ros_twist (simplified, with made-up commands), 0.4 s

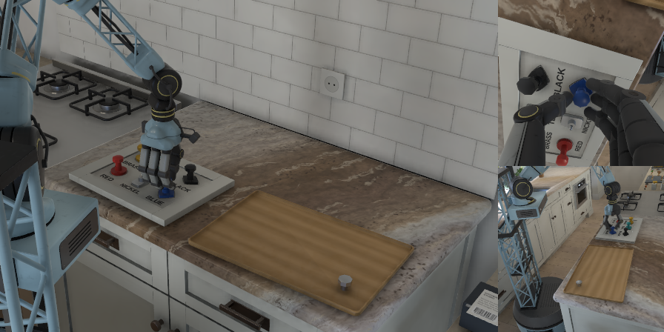R 671 -42 984, -1 -1 -100, -99 17 1, 32, tips 0 -27 176, 30 17 177, 0 28 179, -30 17 177. Camera -863 -718 1913, 85 25 -47, 29 -96 2

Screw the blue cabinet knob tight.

twist: {linear: {x: -0.002, y: 0.002, z: 0.001}, angular: {x: 0.02, y: 0.00, z: 1.86}}
gripper: {position: 0.040}
thumb: {thumb_x: 0.000, thumb_y: -0.015, thumb_z: 0.001}
index: {index_x: 0.000, index_y: 0.023, index_z: 0.003}
middle: {middle_x: 0.000, middle_y: -0.001, middle_z: -0.003}
ring: {ring_x: 0.000, ring_y: 0.021, ring_z: 0.003}
